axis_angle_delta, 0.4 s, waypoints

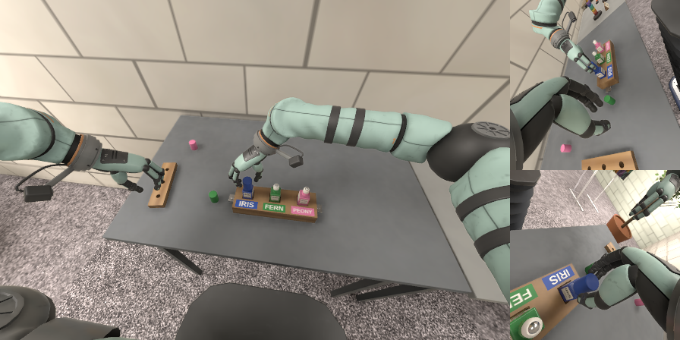R 419 78 108, 1 -1 -100, -35 94 -1, 33, tips 13 16 105, 20 62 105, 5 62 105. L 328 290 174, 0 0 -100, -48 87 0, 23, tips 12 -22 104, 20 -57 105, 5 -57 105. Base. Head 8 45. Camera 132 12 524, 61 10 -78, 14 -99 -1

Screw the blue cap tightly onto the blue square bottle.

right position: -0.1 0.1 0.0; rotation: 0.01 0.01 1.00 32.0; gripper: 2.2; thumb: 0.0 0.5 0.0; index: 0.0 -0.4 0.0; middle: 0.0 -0.5 0.0
left position: -0.1 0.1 0.0; rotation: -0.65 -0.03 0.76 0.3; gripper: 2.4; thumb: 0.0 0.1 0.0; index: 0.0 0.0 0.0; middle: 0.0 -0.1 0.0
base: 0.0 0.0 0.0
